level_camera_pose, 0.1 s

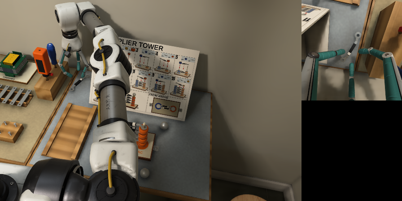R -262 814 885, 1 100 1, -87 1 49, 45, tips 0 -29 200, 25 14 199, -25 14 200. Base. Camera 870, 6 74 67, 100 -9 0
R435704471501600501413501549045t500500500i500500500m500500500 B500500500

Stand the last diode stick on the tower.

R434707471501600501413500550045
